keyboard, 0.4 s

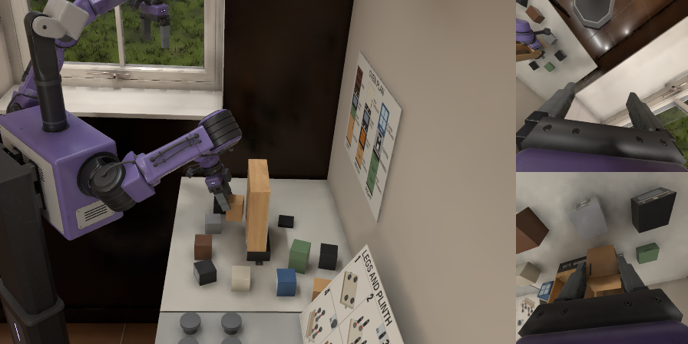R -51 953 1386, 39 92 -4, 10 0 99, 56. L -319 504 1676, 0 100 0, -72 0 69, 94. Base. Camera 1069, 3 51 86, 100 -5 0

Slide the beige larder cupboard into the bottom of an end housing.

R> d7 r1 x10
